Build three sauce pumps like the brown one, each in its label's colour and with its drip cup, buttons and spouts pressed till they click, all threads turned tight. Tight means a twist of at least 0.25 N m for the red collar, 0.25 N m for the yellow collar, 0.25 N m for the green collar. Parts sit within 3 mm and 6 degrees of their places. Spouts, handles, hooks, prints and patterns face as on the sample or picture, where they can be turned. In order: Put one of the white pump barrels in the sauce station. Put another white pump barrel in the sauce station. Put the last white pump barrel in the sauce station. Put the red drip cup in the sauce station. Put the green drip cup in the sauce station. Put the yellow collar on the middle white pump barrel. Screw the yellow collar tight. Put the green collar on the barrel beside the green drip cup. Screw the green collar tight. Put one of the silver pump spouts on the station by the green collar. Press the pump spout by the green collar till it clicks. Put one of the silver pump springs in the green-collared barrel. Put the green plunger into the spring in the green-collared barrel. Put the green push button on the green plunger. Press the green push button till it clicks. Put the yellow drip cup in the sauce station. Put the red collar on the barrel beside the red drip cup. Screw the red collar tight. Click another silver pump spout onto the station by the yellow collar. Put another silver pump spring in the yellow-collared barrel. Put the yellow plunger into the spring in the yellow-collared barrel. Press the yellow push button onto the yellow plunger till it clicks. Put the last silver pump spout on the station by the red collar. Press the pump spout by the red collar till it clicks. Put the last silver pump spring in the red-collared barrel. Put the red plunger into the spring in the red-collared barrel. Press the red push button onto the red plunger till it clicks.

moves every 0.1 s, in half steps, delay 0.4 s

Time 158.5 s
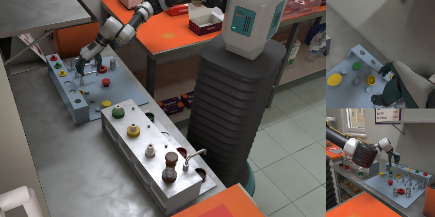C542 R431726555492600503415494447061t515508625i524585626m507585626r490540566l478539560e500677634

B495487506
B497492504
hold
R503496497
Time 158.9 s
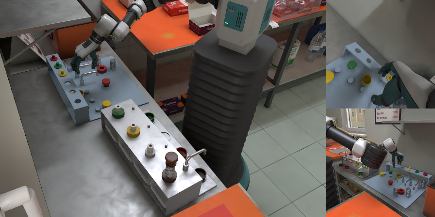C542 R425726558491600502417494444061t515508625i524585626m507585626r490540566l478539560e493677640

hold
hold
hold
hold
